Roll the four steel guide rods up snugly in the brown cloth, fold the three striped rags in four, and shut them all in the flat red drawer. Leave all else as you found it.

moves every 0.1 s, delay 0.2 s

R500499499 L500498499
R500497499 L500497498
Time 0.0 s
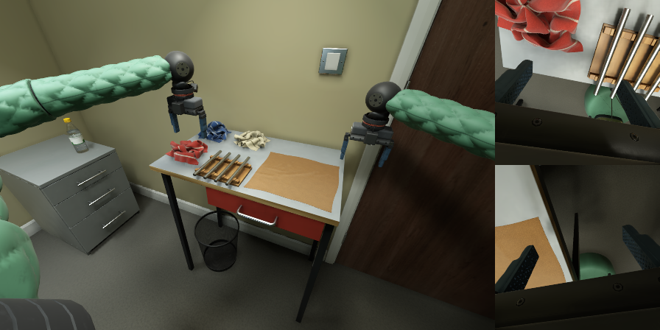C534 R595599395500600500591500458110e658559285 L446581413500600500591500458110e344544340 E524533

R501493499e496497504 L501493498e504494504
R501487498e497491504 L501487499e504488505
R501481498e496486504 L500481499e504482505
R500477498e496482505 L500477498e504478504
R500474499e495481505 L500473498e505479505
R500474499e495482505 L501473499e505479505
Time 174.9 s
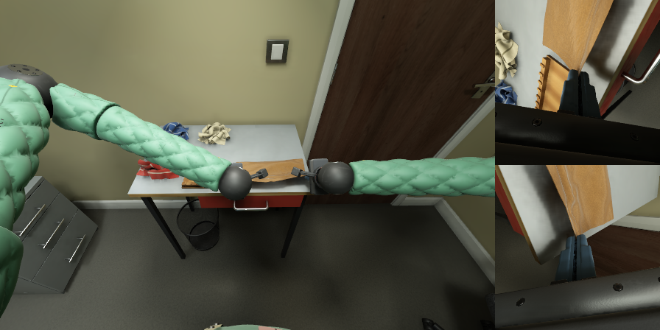C547 R552645368495574567496433574001e671571297 L486645363496574567505567426002e376555349 E500546

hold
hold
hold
R500503499 L499504499
R500508498 L499509499
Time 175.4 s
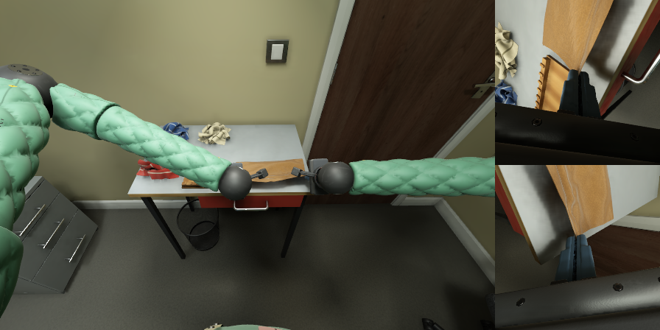C547 R552645368495574567496433574001e671571297 L486645363496574567505567426002e376555349 E500546

R499510498501500499500 L499511498
R499511499 L499510498
R499511499 L498510498
R499509498500500500513 L498510498500500500512
R499504498
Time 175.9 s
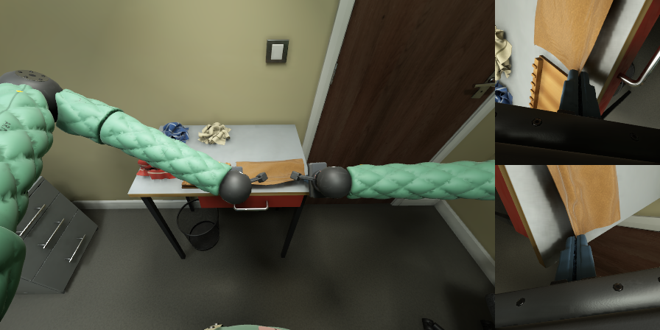C547 R552651367496574567495433574001e670574297 L486651363496574567505567426002e376559349 E500546

hold
hold
hold
hold
hold
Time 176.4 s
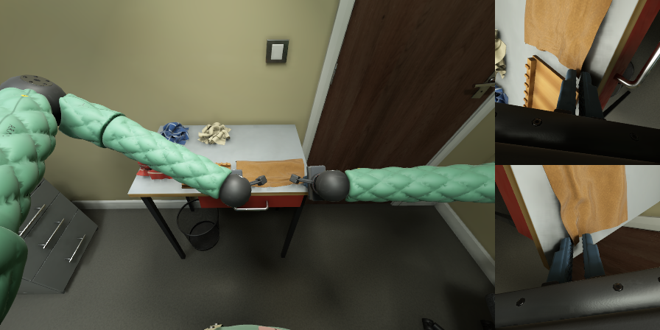C547 R552653367496574567495433574014e670575297 L486653363496574567505567426014e376560349 E500546

hold
R496494495499500500500 L502495496499500500500
R492490490497500500500 L505491492498500500503e506495503
R491488488497500499500 L506488489498500500500e508492504
R492489491497500499509 L506488491497500500508e505493503
R494487499493500499500e494488512 L503487499493500500500
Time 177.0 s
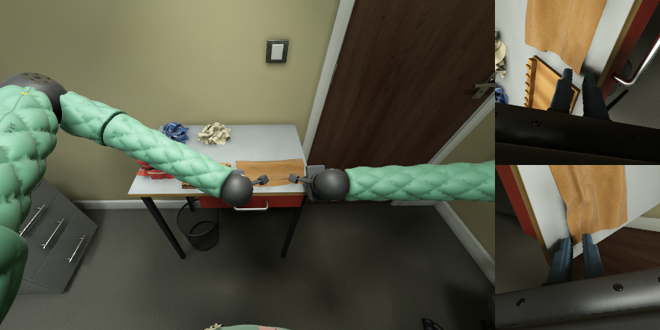C547 R550650364496576565495435576014e669574299 L488650360496576565505565424017e378558350 E500546

R497485508488500499516 L500485508489500499507
R498483513486500499500 L499483513486500499500
R498484511486500499500 L499485511486500499500
R499489506492500500500 L500489506492500499500
R500495501 L500495501
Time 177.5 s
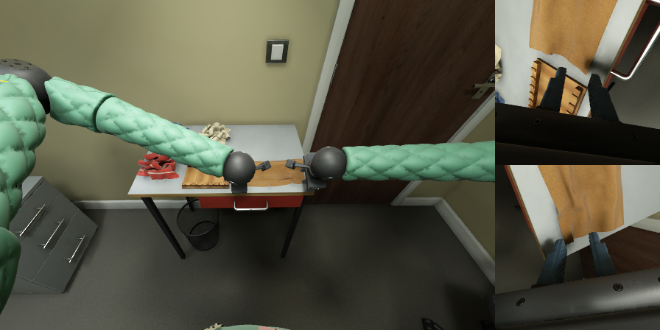C547 R549643368497587549494451587030e667566304 L489643364496587549505549413030e374550348 E500546

hold
hold
R492500510493500499509 L506501510493500499509
R484501520486500499518 L512502521486500498518
R480501526484500499500 L515502527484500498500
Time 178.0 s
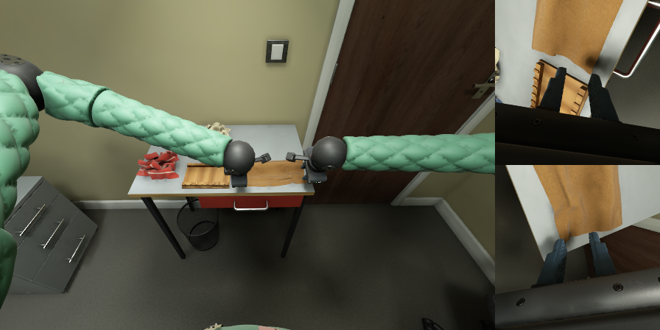C547 R548643370497590543494457590030e665565307 L490642366497590544505544410036e374550348 E500546

R482502524484500498509 L515502526484500499509
R483500522484500498500e469494534 L516500524484500499500
R482499522484500499509 L516499524484500498509
R482499522484501499500 L515500524484500498500
R482499521485501499500 L514499524485500498500e522510510
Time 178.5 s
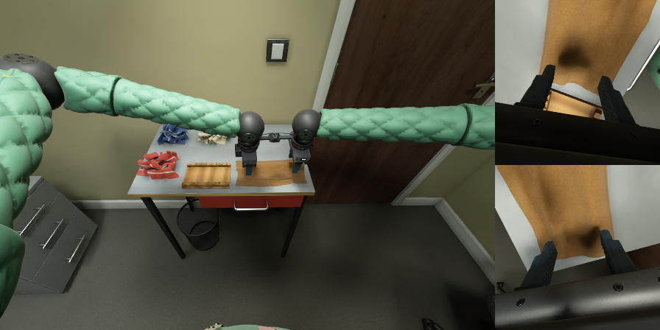C547 R539643382500599514493486599066e651561323 L499643380499599514506514401066e381551350 E500546

R488499514491500500500 L510499515491500499500
R496499504497500500500
hold
hold
hold
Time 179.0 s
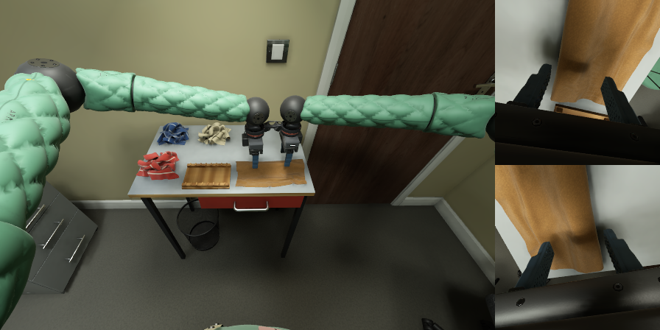C547 R534645388500600499494501600066e643561330 L503645386500600500506500400066e387553352 E500546

hold
R499500500 L498501500
R499500500
L499499500
hold
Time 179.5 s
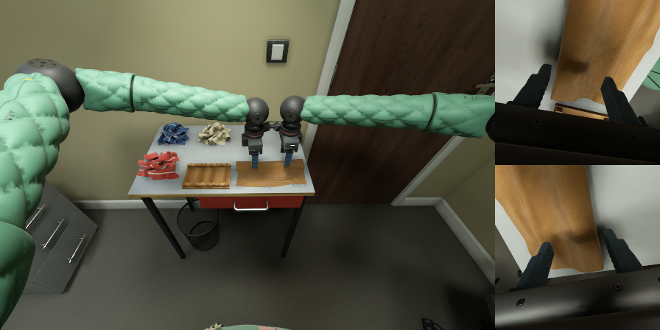C547 R534645389500600500494500600066e643562330 L503645386500600500506500400066e386554352 E500546

hold
hold
R500508501500499500504 L499508501500500500504
R500516502 L500516502
R500517501 L500517501
R499511500501500500500 L499511500
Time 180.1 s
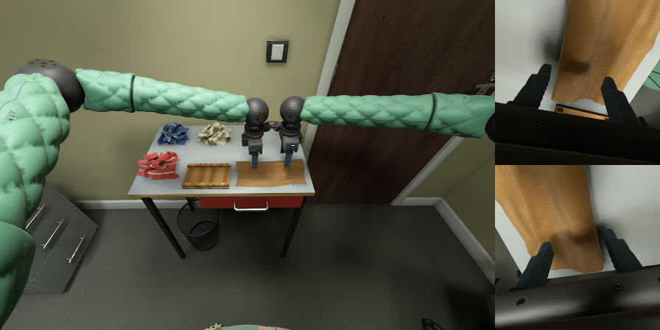C547 R534647390500600500493500600070e642564331 L503648387500600500506500400070e387556353 E500546

R499509499 L498509499
R499509498 L499509499
R499509499 L499509499e506508502
R500508499 L499508499
R500504500 L499505499
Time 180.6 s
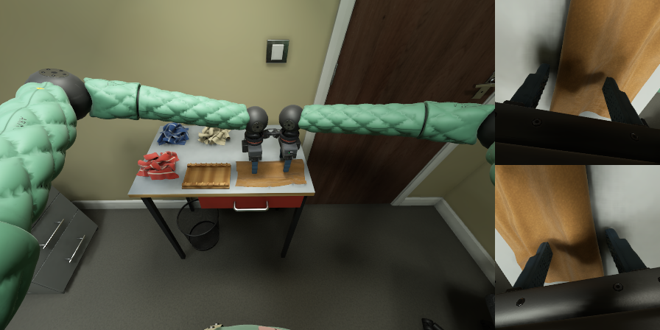C547 R534654390500600500493500600070e642567331 L503654388500600500506500400070e388559353 E500546

R499500500
hold
R499498499500500500494 L499498499500500500494
hold
hold
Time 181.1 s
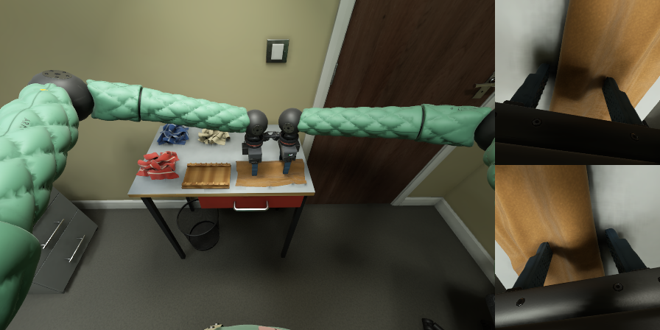C547 R534656390500600500493500600070e641568331 L503656387500600500506500400070e388560353 E500546

L500499500
R499499499500500500494 L499499500500500500494
R499499500
R499498500
R499498500500500500494 L500498499500500500494
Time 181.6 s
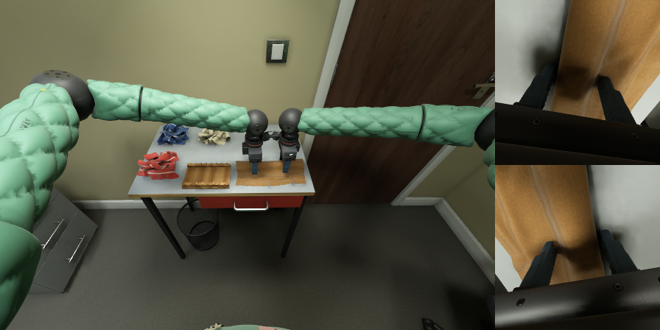C547 R534656390500600500493500600058e641568331 L503656388500600500506500400058e388560353 E500546

hold
L499499500
L499499500
R499498499501500499494 L499499499500500500494
L499498499
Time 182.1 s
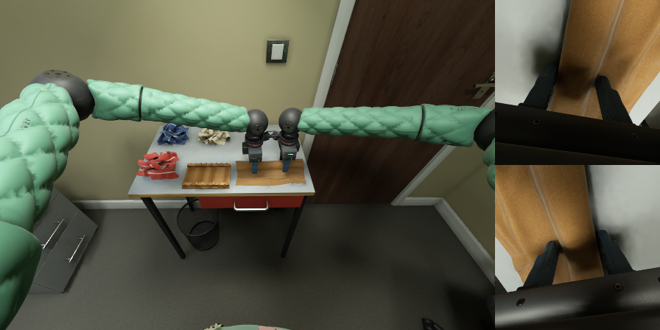C547 R534656390500600500493500600052e641568331 L503656388500600500506500400052e389560353 E500546

R499498500500500500500
hold
hold
hold
hold
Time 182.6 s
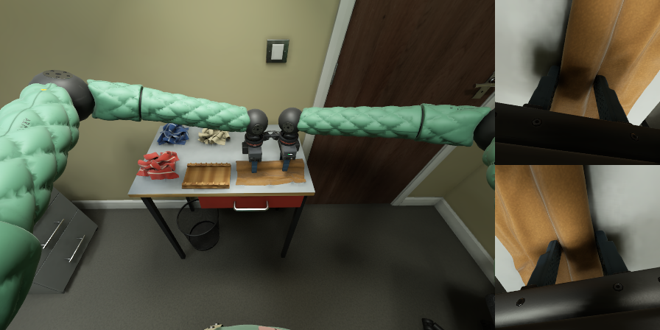C547 R534656390500600500493500600046e641568331 L503656388500600500506500400046e389560353 E500546

hold
hold
hold
hold
hold
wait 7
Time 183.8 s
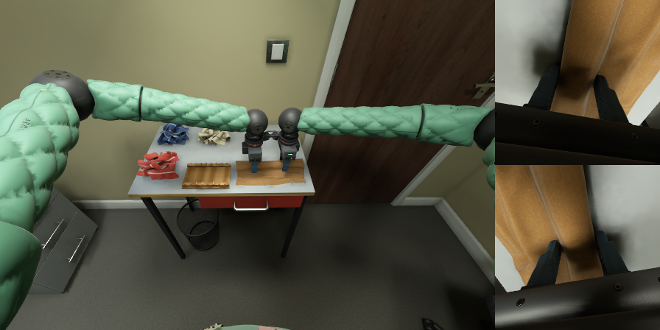C547 R534656390500600500493500600046e641568331 L503656388500600500506500400046e389560353 E500546

hold
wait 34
R499498498 L500498498
R499497498
hold
L499498499
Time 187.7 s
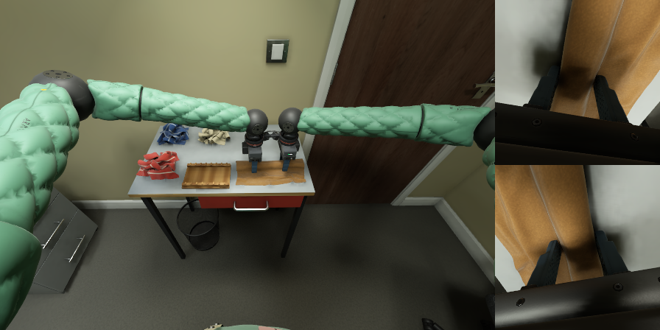C547 R534656390500600500493500600046e641568331 L503656388500600500506500400046e389560353 E500546

hold
R500499499500500500497 L499498499500500499497
L499499500
R499500500 L499499501500501500497
R499500500500501500497
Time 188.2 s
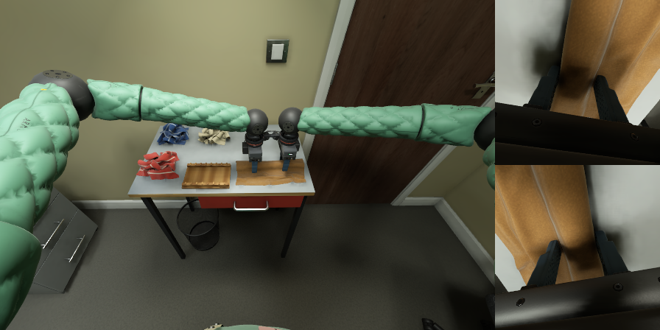C547 R534656390500600500493500600043e641568331 L503656388500600500506500400043e388560353 E500546

L499499499500500500497
R499498499500500500497
L499498499500500500497
R499498499500500500497
hold
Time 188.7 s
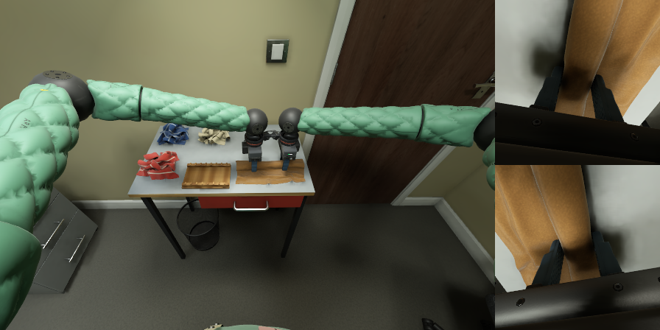C547 R534656390500600500494500600038e641568331 L503656388500600500506500400038e388560353 E500546

hold
R499497498
R499496499 L500496499
R499495499 L500495499
R499494499e495499504 L500495499501500499500
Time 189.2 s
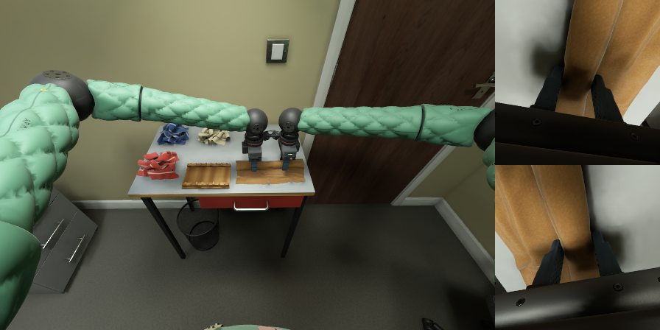C547 R534656390500600500494500600038e641568330 L503656388500600499506499400037e389560353 E500546

R499495499e494497505 L499495499
R499495499e495500504 L499496499
R499496499 L499496500500499500500
R499496499500500499497 L500496500500499500497
R499495500 L500496500
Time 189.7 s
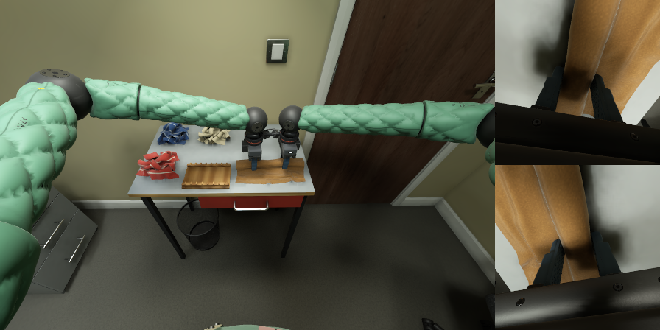C547 R534654390500600500494500600036e641566331 L503654388501600500506500400036e388559353 E500546

R499495499500500500497 L499496499
L499496499501500500497
R499498499501500500497
L499499499500500500497
R499498499500500500497
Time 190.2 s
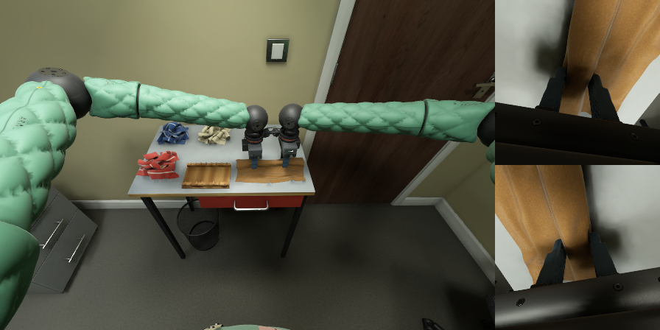C547 R534653390500600500494500600029e641565331 L503652389501600501507501400031e388558353 E500546

L499499499500500500497
hold
hold
L499499500500500500506
L499500500
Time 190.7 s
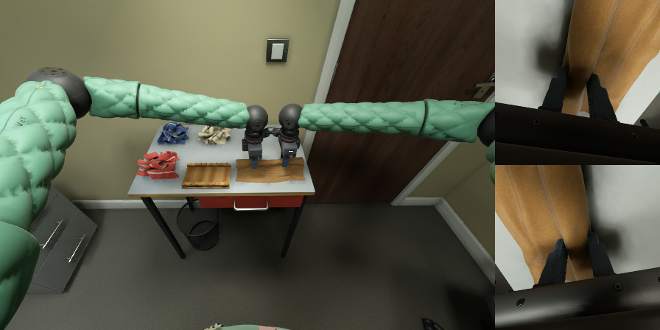C547 R534652390500600500494500600028e641565331 L503652389500600500506500400027e388558353 E500546

L499503499
L499505499
L499506499e506505502
L499507498
hold
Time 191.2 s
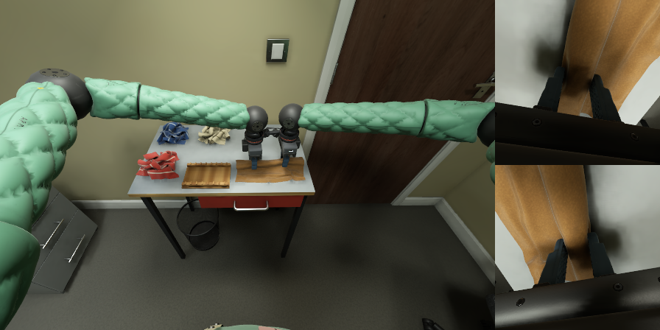C547 R534652390500600500494500600027e641565331 L503654389500600501506501400034e388559353 E500546

R500499499500500500497
hold
L499500498
hold
hold
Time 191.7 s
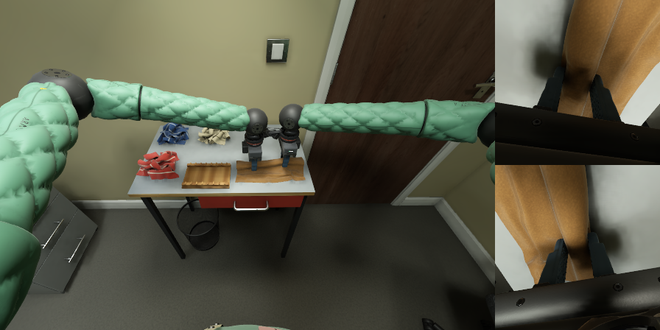C547 R534653390500600500494500600027e642565331 L503656389501600501506501400033e389559353 E500546

hold
L499500498499500501496
hold
hold
L499500498500500500496
hold
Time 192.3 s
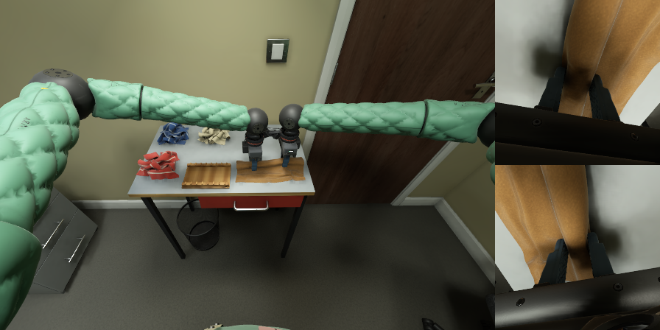C547 R534653390500600500494500600027e641565331 L503656389500600500506500400030e389559353 E500546

R499499499 L499501498500500500496
hold
L499501498500500500496
hold
hold
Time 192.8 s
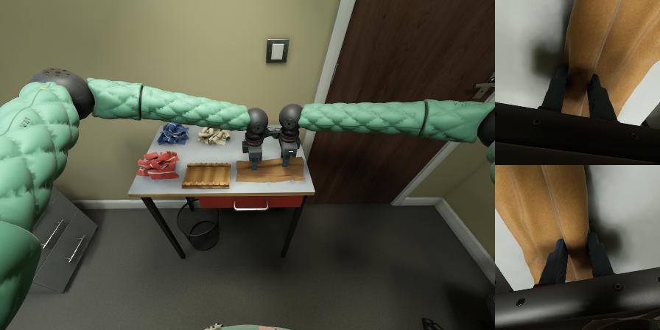C547 R534653391500600500494500600027e641565331 L503655389500600500506500400027e389559354 E500546

hold
R499499499
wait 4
R499499499500499499506
R499500499
R500502499500500500500
R500504499
R499505499
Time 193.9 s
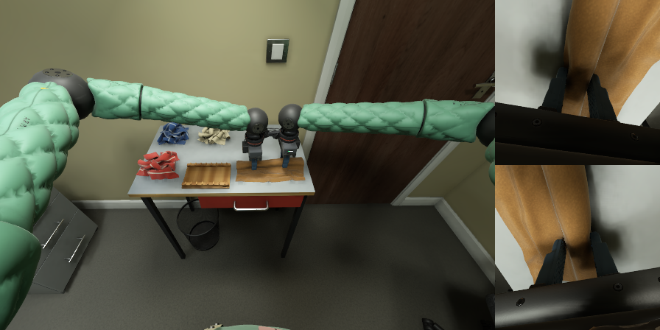C547 R534653391500600500493500600033e641566331 L503655389500600500506500400027e389559353 E500546

R499505499
R499503499
R499500499
hold
hold
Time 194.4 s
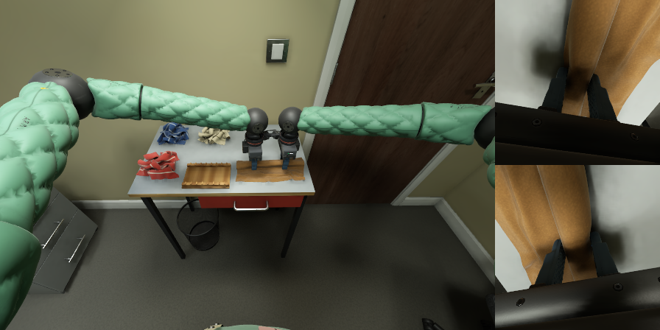C547 R534656391500600500493500600033e641567331 L503655389500600500506500400027e389559354 E500546

R499499499500500500496
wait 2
R499499498
R499499498499500500496
hold
R499500499500500500496
hold
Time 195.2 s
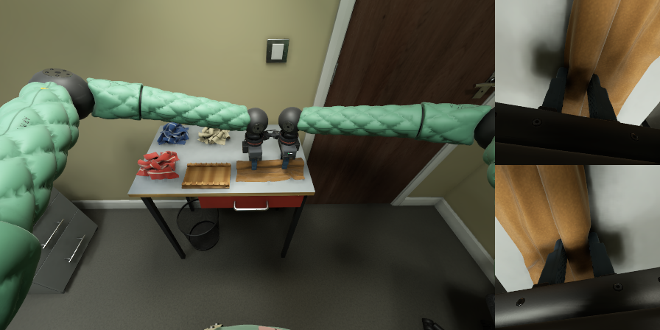C547 R534656391500600500494500600028e641567331 L503655389500600500506500400027e389559354 E500546

hold
R499497499 L499498499
R499494499 L499495499
R499492500500500500506 L499493500500500500506
R500490500500500500506 L499492500
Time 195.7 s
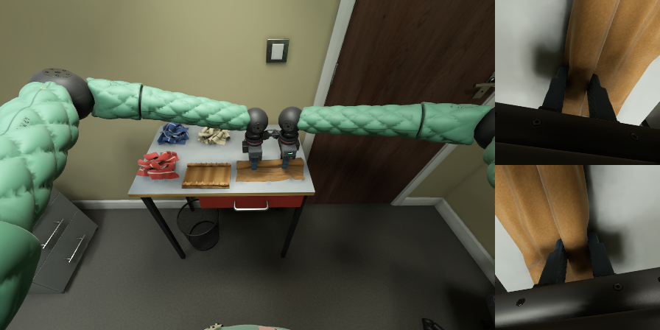C547 R534655391500600500494500600027e641567331 L503655389500600500506500400027e389559353 E500546

R500490500 L499491500500500500506
R499491499500500500506 L499491500
R499491500 L499491500
R500491500 L499492500
L499494500
